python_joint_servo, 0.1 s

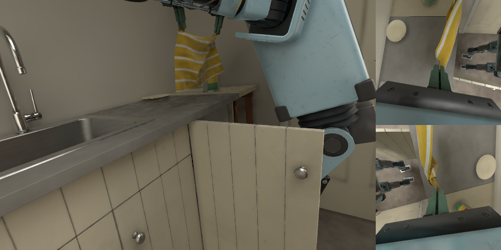R joints 136 38 -75 122 112 -95 -4, 352 -108 1232, 23 16 -96, 97 4 24, 3. L joints 124 55 -65 123 115 -87 -21, 371 157 1235, 20 -43 -88, -96 8 -25, 2. Torso joints 467. Base. Camera -97 839 1064, 57 -78 -26, -82 -56 -12
right.servo_j([2.374, 0.669, -1.311, 2.131, 1.963, -1.650, -0.075])
right.gripper.move(0.003)
left.servo_j([2.166, 0.953, -1.142, 2.149, 2.001, -1.512, -0.374])
left.gripper.move(0.002)
torso.move(0.467)
base.move(0.000, 0.000, 0.000)

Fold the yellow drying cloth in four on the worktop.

right.servo_j([2.390, 0.666, -1.287, 2.136, 1.978, -1.667, -0.114])
right.gripper.move(0.000)
left.servo_j([2.182, 0.967, -1.120, 2.163, 2.018, -1.516, -0.366])
left.gripper.move(0.004)
